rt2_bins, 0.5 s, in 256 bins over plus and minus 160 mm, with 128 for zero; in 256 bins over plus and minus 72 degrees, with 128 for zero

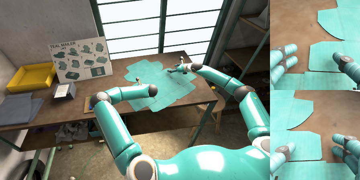R 836 -122 847, 74 37 -56, 44 -90 0, 61, tips 0 -41 146, 12 37 147, -12 37 147. L 682 201 847, 74 37 -57, 44 -90 0, 60, tips 0 39 145, 12 -38 146, -12 -38 146. Base. Camera -26 225 1562, 69 -2 -72, -11 -99 -7

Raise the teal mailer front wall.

0 128 128 123 128 128 128 132 128 129 128 128 128 128 128 128 128 128 128 123 128 128 128 133 128 128 128 128 128 128 128 128 128 128 128 128
